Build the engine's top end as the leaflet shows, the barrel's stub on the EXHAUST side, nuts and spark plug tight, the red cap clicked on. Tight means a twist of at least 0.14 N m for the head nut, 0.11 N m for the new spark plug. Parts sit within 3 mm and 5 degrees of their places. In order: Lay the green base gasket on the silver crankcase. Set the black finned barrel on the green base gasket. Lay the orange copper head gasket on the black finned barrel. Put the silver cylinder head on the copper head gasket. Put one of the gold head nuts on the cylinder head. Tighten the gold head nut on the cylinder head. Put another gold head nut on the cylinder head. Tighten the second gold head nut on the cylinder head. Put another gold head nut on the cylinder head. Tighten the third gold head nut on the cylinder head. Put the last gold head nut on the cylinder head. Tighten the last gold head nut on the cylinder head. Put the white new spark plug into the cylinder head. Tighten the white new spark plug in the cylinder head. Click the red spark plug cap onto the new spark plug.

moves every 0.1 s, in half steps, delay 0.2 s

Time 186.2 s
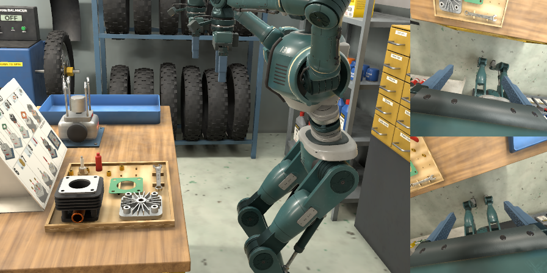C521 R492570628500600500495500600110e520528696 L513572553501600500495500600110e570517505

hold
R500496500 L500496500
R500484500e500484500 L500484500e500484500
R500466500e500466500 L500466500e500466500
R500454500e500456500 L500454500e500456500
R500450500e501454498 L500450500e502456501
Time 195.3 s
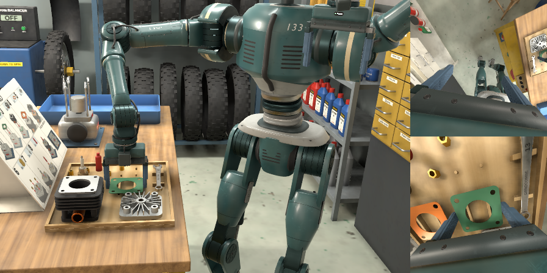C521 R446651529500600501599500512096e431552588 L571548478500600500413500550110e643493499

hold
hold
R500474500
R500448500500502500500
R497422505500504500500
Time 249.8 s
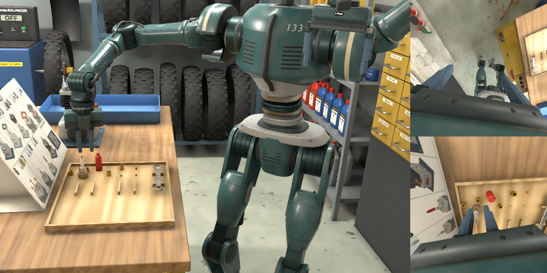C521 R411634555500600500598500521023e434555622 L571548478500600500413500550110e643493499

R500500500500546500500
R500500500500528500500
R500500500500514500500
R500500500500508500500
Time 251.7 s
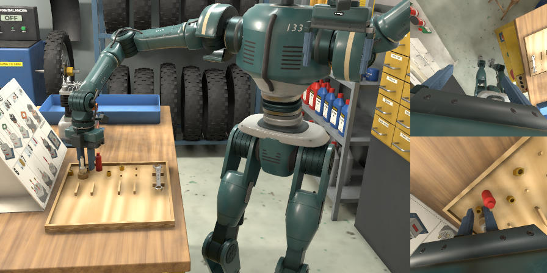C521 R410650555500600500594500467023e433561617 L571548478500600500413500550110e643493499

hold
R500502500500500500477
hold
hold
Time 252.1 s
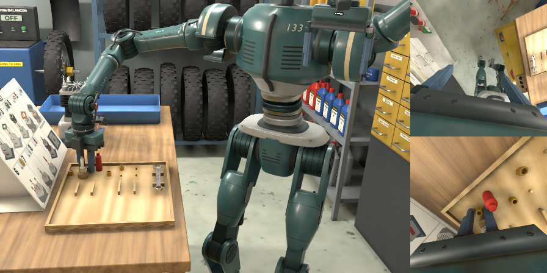C521 R410651555500600500594500467023e433561617 L571548478500600500413500550110e643493499

hold
hold
hold
R500476500
R500450503500498500500
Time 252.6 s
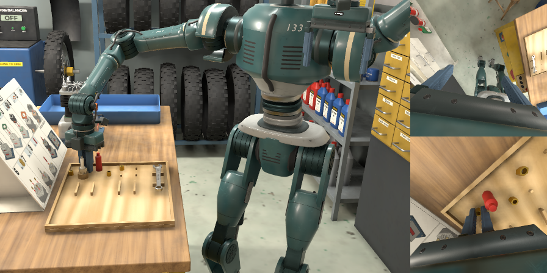C521 R410652555500600500594500467012e434561617 L571548478500600500413500550110e643493499

R498426510500490500500
R494412523500478500500
R490408542500462500500
R486412561500446500500
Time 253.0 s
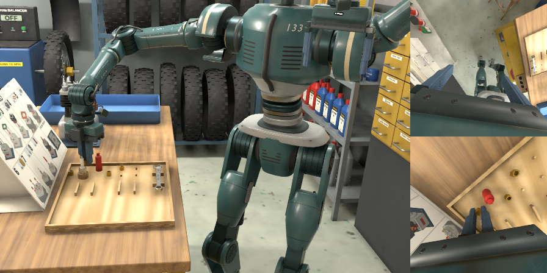C521 R410642556500600500595500470012e434557621 L571548478500600500413500550110e643493499

R483416573500434500500
R481418579501426498500
R480420581501424498500
R480420581500424500500e536476560
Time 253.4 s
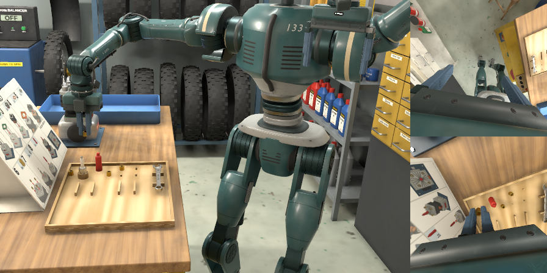C521 R407622568500600500600500507012e438548634 L571548478500600501413500550110e643493499

R480422581500424500500
R480424584500422500500
R478432590500420500500
R477440596500418500500
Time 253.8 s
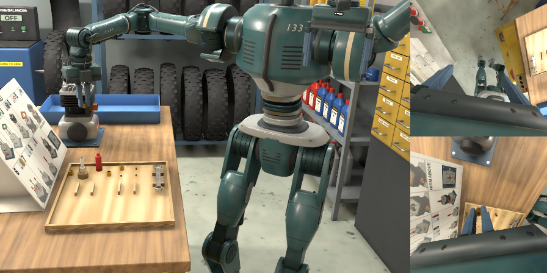C521 R403605586500600500580500560012e446542647 L571548478500600501413500550110e643493499

R476456600503418500500
R475470602502422501500e533494530
R478486590500434500500e529498525
R483496573500448500500e523498519
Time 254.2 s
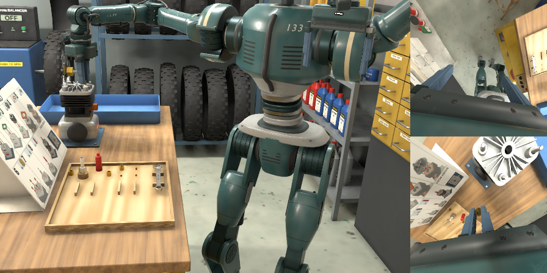C521 R400593604501600500539500592012e455538656 L571548478500600501413500550110e643493499

R487500550502464501500e512502511
R492502529502478501500e508498506
R496502517502488501500e503496502
R497500508500494500500e503500502
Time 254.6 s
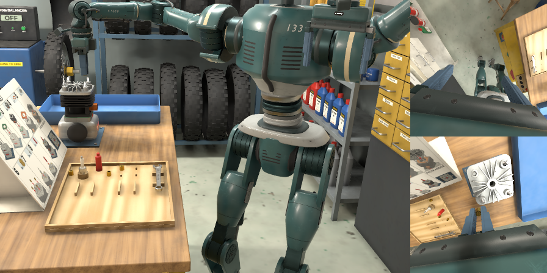C521 R395590623501600501493499600012e460538660 L571548478500600500413500550110e643493499

R499500502e500500500
Re500502500
R500500500
hold
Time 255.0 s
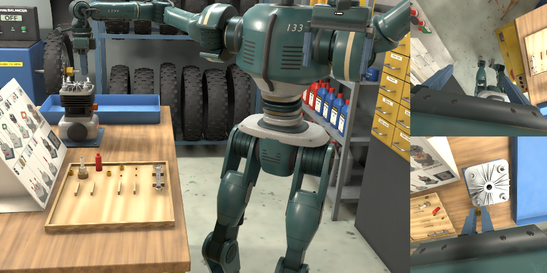C521 R395590625500600501487499599012e460538660 L571548478500600500413500550110e643493499

hold
R500502500
R498506499
R498510499
R500512500
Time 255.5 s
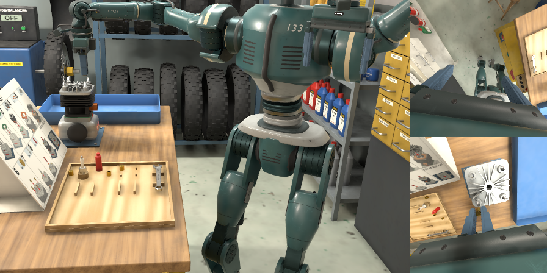C521 R395590625500600501487499599012e460538660 L571548478500600500413500550110e643493499

R500512500
R500510500
R500510500
R500510500
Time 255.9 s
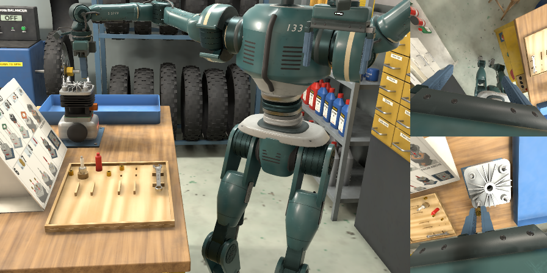C521 R395593625500600501487499599012e460538660 L571548478500600500413500550110e643493499

R500510500
R500510500
R500510500
R500510500
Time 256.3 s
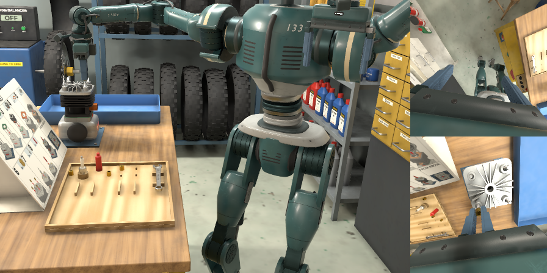C521 R395595625500600501487499599012e460538660 L571548478500600500413500550110e643493499

R500510500
R500512500
R500512500
R500510500
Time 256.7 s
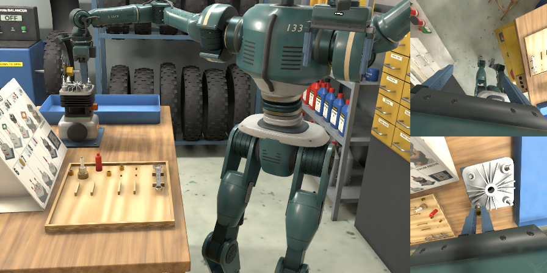C521 R395597625500600501487499599012e460538660 L571548478500600500413500550110e643493499

R500510500
R500510500
R500500500
hold
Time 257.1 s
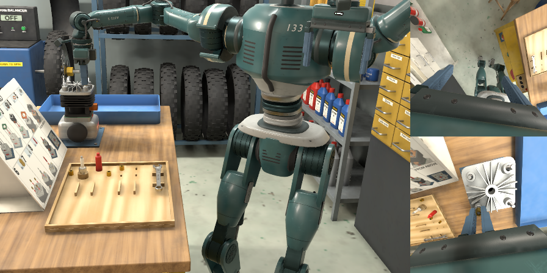C521 R394599626500600501487499599012e460538660 L571548478500600500413500550110e643493499

hold
hold
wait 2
R500500500500546500500
R502500501500592500500
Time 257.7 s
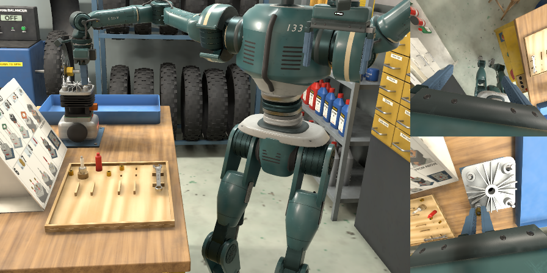C521 R394599626500600501487499599012e460538660 L571548478500600500413500550110e643493499

R502500501502610501500e500498500
R502500501503612500500
R502500501500612500500
R502500501500610500500e500498500
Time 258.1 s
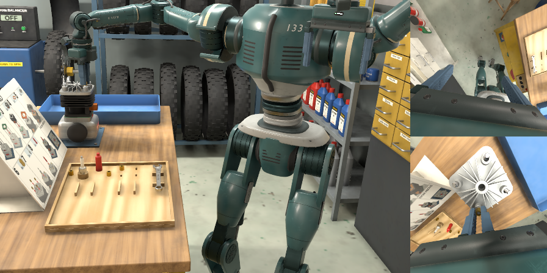C521 R394599626500600501530499595012e460537660 L571548478500600500413500550110e643493499

R503500500501612498500
R503500500503612500500
R503500500503612500500
R503500500500612500500e500498500
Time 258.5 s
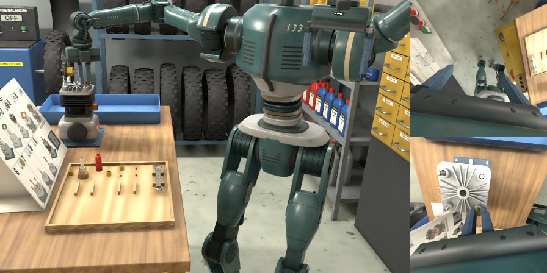C521 R394599626500600501591499541012e460537660 L571548478500600500413500550110e643493499

R503500500500612500500
R503500500500612500500
R503500500502612501500e498498499
R503502500503612500500
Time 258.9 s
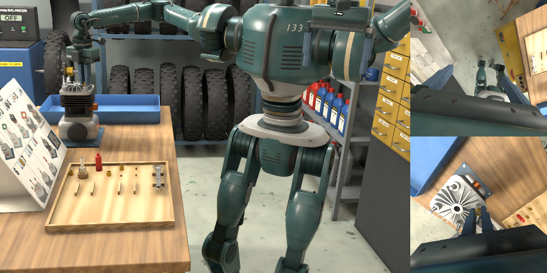C521 R395599626500600501587500450012e460535660 L571548478500600500413500550110e643493499

R503502500501612498500
R503502500501612498500
R503502500501612498500e501494498
R503502500501612498500
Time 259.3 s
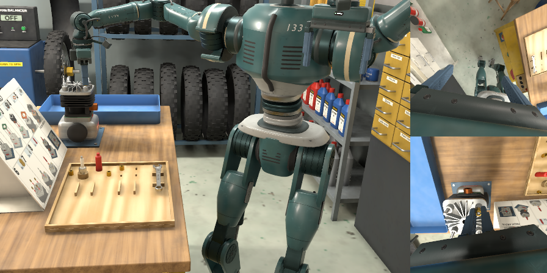C521 R395599626500600501521501402012e460534659 L571548478500600500413500550110e643493499

R501502498503612500500e500494497
R501502498503612500500
R501502498501612498500e497498498
R501502498500612500500
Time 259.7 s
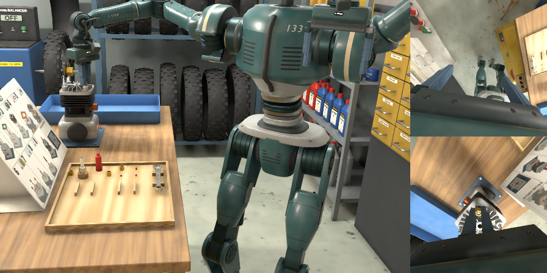C521 R395599625500600501442501419012e460532659 L571548478500600500413500550110e643493499

R501502498501612498500
R502502501501612498500
R502502501501612498500e500494497
R502502501501602498510
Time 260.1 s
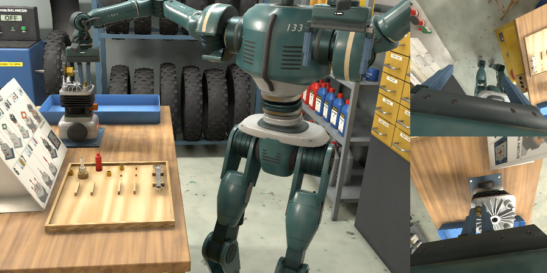C521 R395599625500600501402500479012e460530658 L571548478500600500413500550110e643493499

R503502500501544498500
R501502498500476500500
R500500500500424500500e502508504
R500500500500396500500
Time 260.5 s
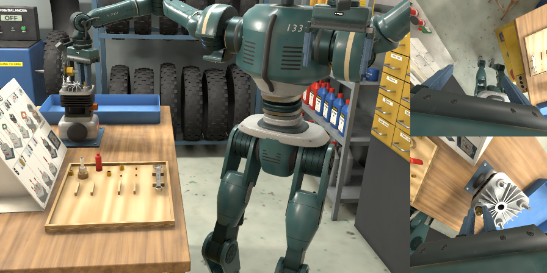C521 R395599625501600501413500550022e460529658 L571548478500600500413500550110e643493499

R500500500500384500500
R500500500500382500500e502510504
R500498500498384499500
R502500501498384499500
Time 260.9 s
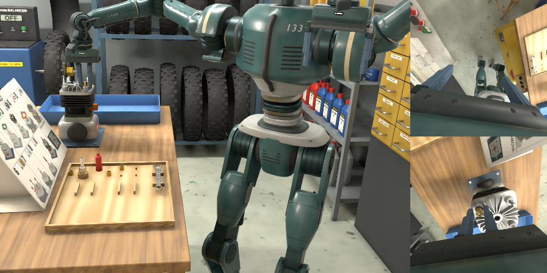C521 R395600625500600501401500483022e460530658 L571548478500600500413500550110e643493499

R500500500498382499500e502510504
R500500500500384500500
R499500502500384500500
R500500503500384500500e500508503
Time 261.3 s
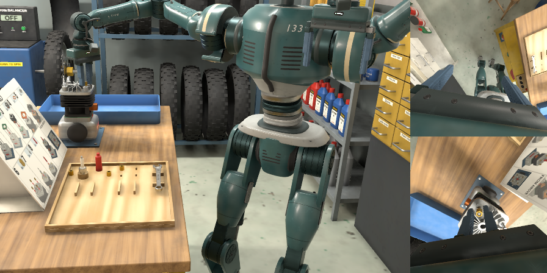C521 R395599625501600501450501413022e460532659 L571548478500600500413500550110e643493499

R500500500498382499500
R498500499498382499500
R500500500498384499500e500512503
R500500500500384500500
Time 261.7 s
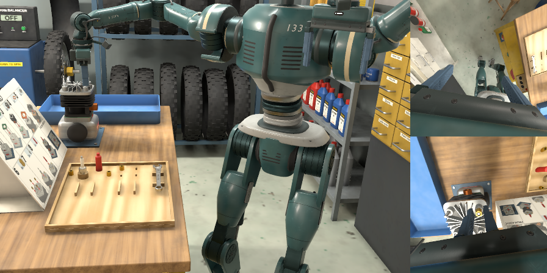C521 R395599625500600501535501406022e460534659 L571548478500600500413500550110e643493499

R500500500500382500500
R500500500498382499500
R500500500498384499500e497510500
R500500500498384499500
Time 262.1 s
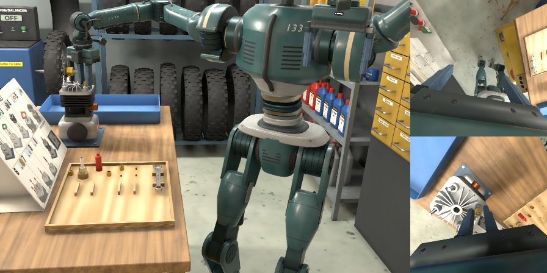C521 R395599626500600502594500467022e460535660 L571548478500600500413500550110e643493499

R498500499498382499500
R500500500500384500500
R500500500500384500500e503506502
R500498500498382499500
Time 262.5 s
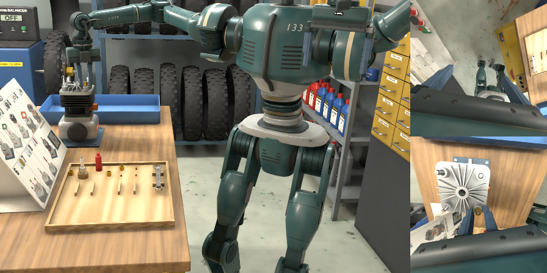C521 R395600626501600501586499551022e460536660 L571548478500600500413500550110e643493499

R500498500498382499500
R500500500500390500478e497508500
R500502500500430500500
R500500500500472500500
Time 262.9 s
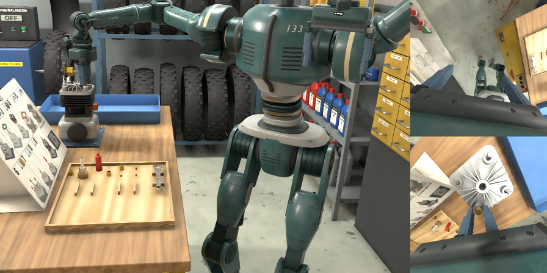C521 R395599625500600501516499599022e460537660 L571548478500600500413500550110e643493499

hold
hold
hold
hold
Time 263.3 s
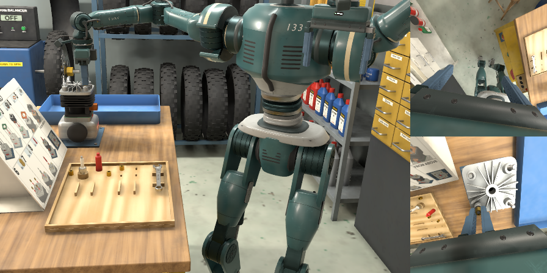C521 R395599626500600501484499599012e460538660 L571548478500600500413500550110e643493499

R500500500500548500500
R500500500500594500500
R500500500500610500500e497500498
R500500500502612501500
R500500500502612501500
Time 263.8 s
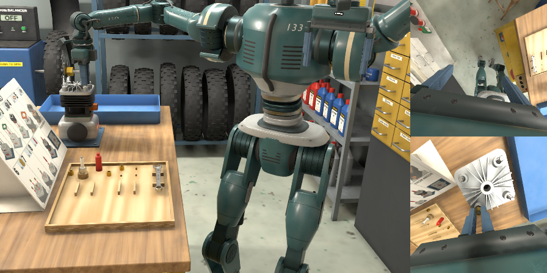C521 R395599625500600501518499598012e460537660 L571548478500600500413500550110e643493499

R500500500502612501500
R500500500502612501500e500500500
R502502501500614500500
R502502501500614500500
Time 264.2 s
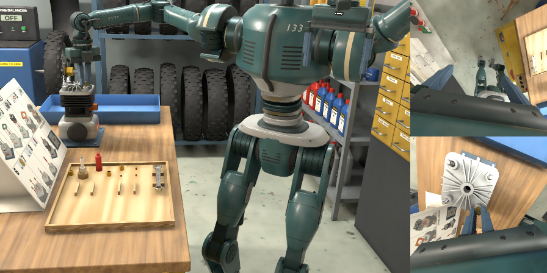C521 R395599625500600501585499552012e460536660 L571548478500600500413500550110e643493499

R502502501503612500500
R502502501503612500500e497498498
R502502501501612498500
R503502502500612500500
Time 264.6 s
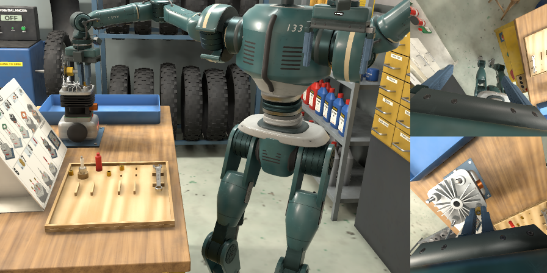C521 R394599625500600501596500471012e460535660 L571548478500600500413500550110e643493499

R504502501502614501500e503492500
R504502501501614498500
R504502501501612498500e498498499
R504502501501612498500
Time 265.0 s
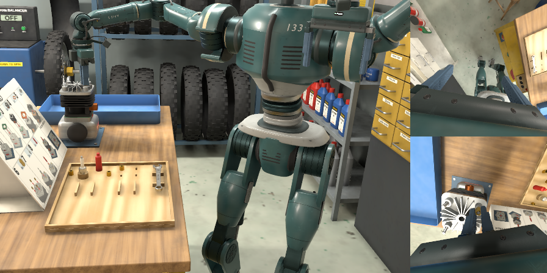C521 R394599625499600501542501409012e460534659 L571549478500600501413500550110e643493499

R504502501501612498500
R504502501501612498500e500492497
R504502498501612498500
R504502498501612498500e501494498
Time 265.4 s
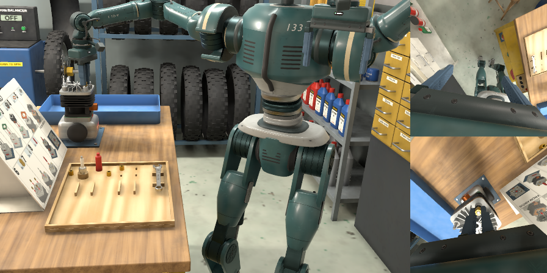C521 R394599626500600501470501405012e460533659 L571548478500600500413500550110e643493499

R504502498501612498500
R504502498501612498500
R504502498501612498500e500492497
R504502498501612498500
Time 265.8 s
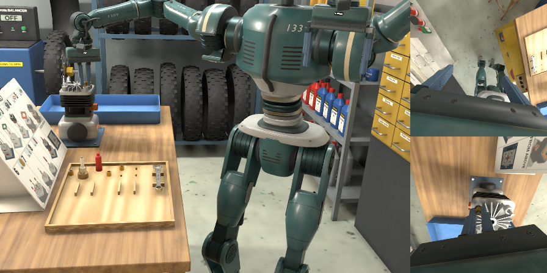C521 R394599626500600501405500469012e460531659 L571548478500600500413500550110e643493499

R501502498501602498510e500494497
R501502498500542500500
R501502498500474500500
R502500501500424500500
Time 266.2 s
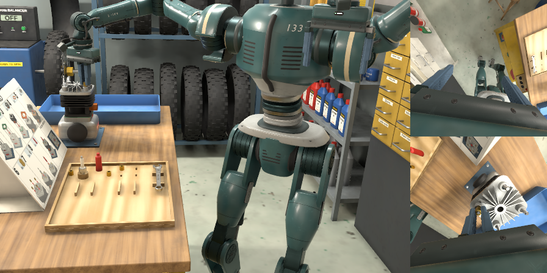C521 R395599626500600501412500548015e460529658 L571548478500600500413500550110e643493499

R500500500500396500500e499514504
R500500500498386499500
R500500500498384499500
R500500500500382500500
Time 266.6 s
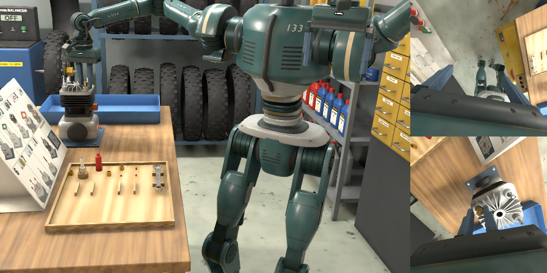C521 R395600625500600501400500505022e460530658 L571548478500600500413500550110e643493499

R500500500500382500500e499512502
R500500500500384500500
R500500500500384500500
R500500500500382500500e499508502
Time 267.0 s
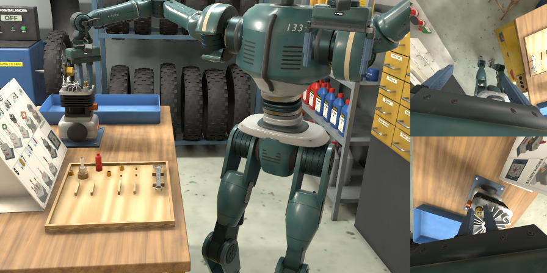C521 R395600625500600501433501426022e460532659 L571548478500600501413500550110e643493499

R498500499498384499500
R498500499498384499500
R500500500500384500500e499510502
R500500500500382500500
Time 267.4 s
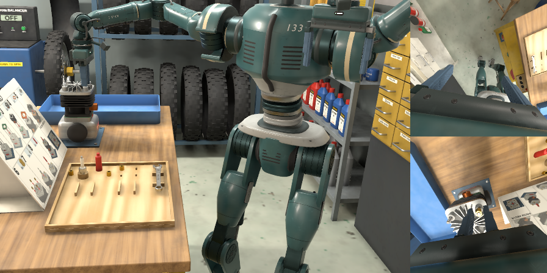C521 R395600625500600501513501401022e460534659 L571548478500600500413500550110e643493499

R500500500498384499500
R500500500498384499500
R500500500498382499500e502506501
R500500500500382500500
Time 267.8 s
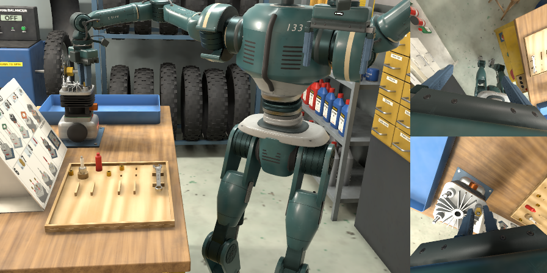C521 R395600625500600501584500447022e460535659 L571548478500600500413500550110e643493499

R500498500500384500500e500510503
R500498500498384499500
R500502500498384499500
R500502500500384500500e502504501
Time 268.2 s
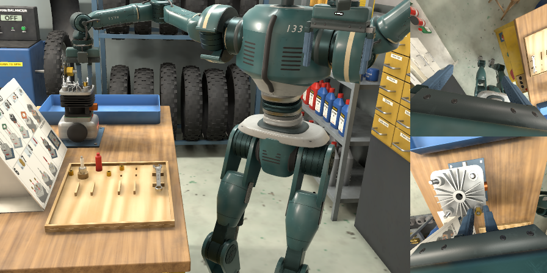C521 R395600625500600502595499531022e460536660 L571548478500600500413500550110e643493499

R500500500500382500500
R500498500498382499500e497510500
R500500500498392499478
R500502500500430500500
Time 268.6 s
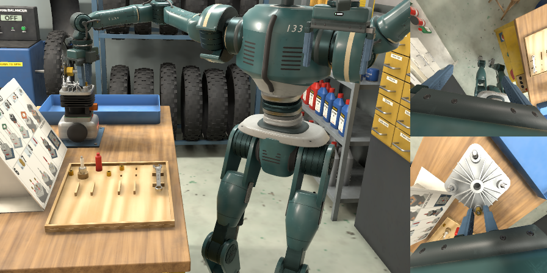C521 R395600625500600501537499593022e460537660 L571549478500600501413500550110e643493499

R500500500500472500500
R500500500500494500500
hold
hold
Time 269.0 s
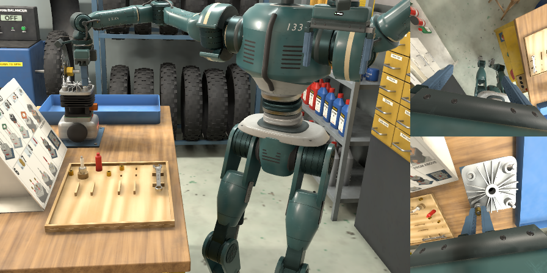C521 R395600626500600501485499599012e460538660 L571548478500600500413500550110e643493499

R501500498500546500500
R501500498502594501500e498502499
R500500500502610501500
R500500500500612500500
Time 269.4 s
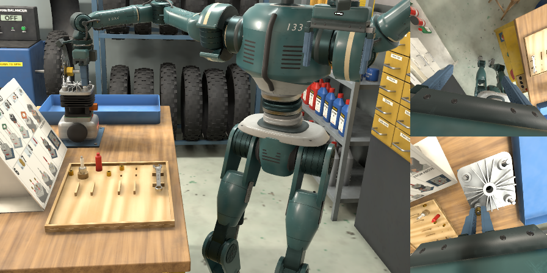C521 R395600626500600501508499600012e460538660 L571548478500600500413500550110e643493499

R500500500500612500500
R500500500502612501500e500498500
R500500500502612501500
R502500501502614501500
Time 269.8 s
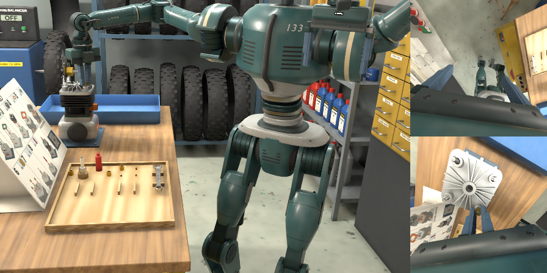C521 R395600625500600501579499561012e460537660 L571548478500600500413500550110e643493499

R502500501500614500500
R502500501501612498500e498500499
R502500501501612498500
R503500500503614500500
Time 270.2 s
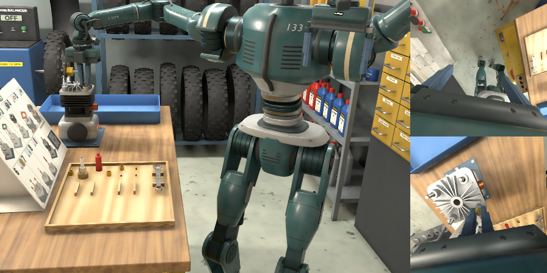C521 R395600625500600501598500481012e460535660 L571548478500600500413500550110e643493499

R503500500503614500500e503492500
R503500500500612500500
R503500500500612500500
R503500500500612500500e498498499
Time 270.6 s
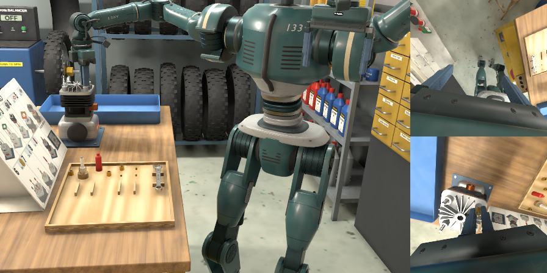C521 R394600625500600501560501420012e460535659 L571548478500600501413500550110e643493499

R503500500501612498500
R503500500503612500500
R503500500503612500500e501492498
R503500500500612500500
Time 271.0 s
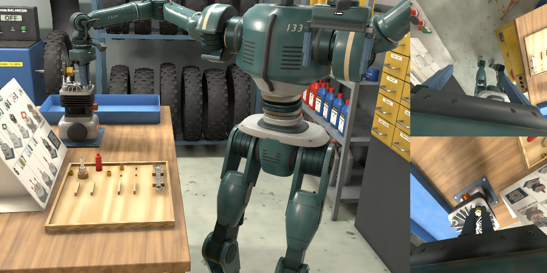C521 R394600626500600501470501405012e460534659 L571548478500600500413500550110e643493499

R503500500500612500500
R503500500501612498500e501492498
R503502500501612498500
R503502500501612498500e500494497
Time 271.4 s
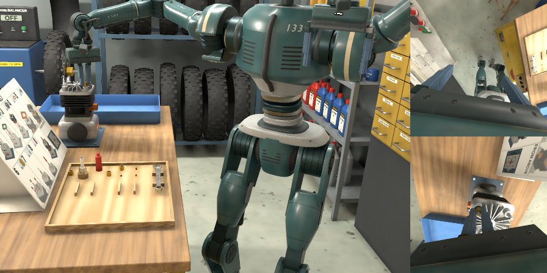C521 R394600626500600501409500459012e460531659 L571548478500600500413500550110e643493499

R503502500503614500500
R503502500501602498510e498498499
R503502500501542498500
R501502498501474498500
